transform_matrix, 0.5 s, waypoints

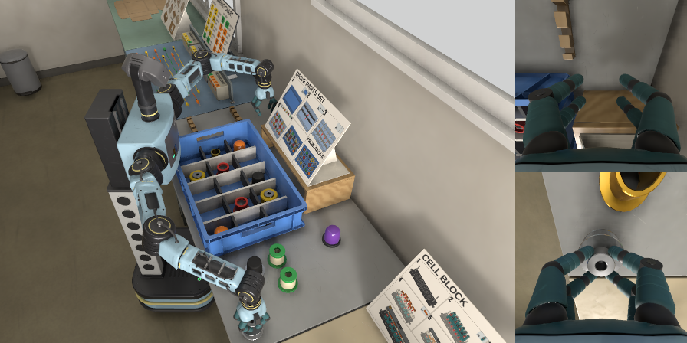R 436 -628 53, 0 0 -100, 92 39 0, 18, tips 19 -17 130, 19 17 130, -19 12 129, -19 -12 128. L 476 382 151, 0 0 -100, 92 39 0, 47, tips 19 32 131, 19 -32 131, -19 -31 131, -19 32 130. Base. Camera 475 -1175 1241, -2 72 -69, 100 1 -1
right matrix: -0.395 0.919 -0.004 0.436 0.919 0.395 0.000 -0.628 0.002 -0.003 -1.000 0.053; gripper: 0.018; thumb: 0.019 -0.017 0.130; index: 0.019 0.017 0.130; middle: -0.019 0.012 0.129; ring: -0.019 -0.012 0.128
left matrix: -0.391 0.921 -0.003 0.476 0.921 0.391 0.001 0.382 0.002 -0.002 -1.000 0.151; gripper: 0.047; thumb: 0.019 0.032 0.131; index: 0.019 -0.032 0.131; middle: -0.019 -0.031 0.131; ring: -0.019 0.032 0.130
base: 0.000 0.000 0.000

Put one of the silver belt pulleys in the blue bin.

right matrix: -0.394 0.919 -0.003 0.442 0.919 0.394 0.000 -0.597 0.001 -0.003 -1.000 0.119; gripper: 0.003; thumb: 0.018 -0.002 0.124; index: 0.019 -0.007 0.119; middle: -0.019 -0.004 0.122; ring: -0.019 0.003 0.121
left matrix: -0.391 0.920 -0.003 0.476 0.920 0.391 0.000 0.382 0.001 -0.003 -1.000 0.151; index: 0.019 -0.030 0.131; middle: -0.019 -0.032 0.131; ring: -0.019 0.031 0.131
